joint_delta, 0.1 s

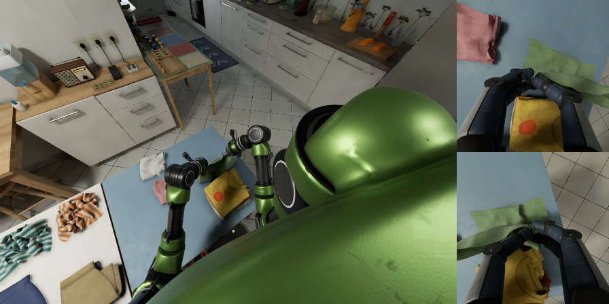R joints 28 -11 135 51 -108 93, 415 -286 949, 34 -2 -94, -24 -97 -7, 0, tips 0 -6 143, 12 7 145, -12 6 145. L joints -44 2 122 14 -78 136, 424 -101 950, 34 -2 -94, 11 -99 7, 0, tips 0 6 143, 12 -7 145, -12 -7 145. Torso joints 628. Base. Camera 88 -41 1620, 43 -30 -85, -58 -82 0

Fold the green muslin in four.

R507483500493492493501t500505498i500495498m500495498 L494489498505498514501t500495498i500504498m500505498 B500500500
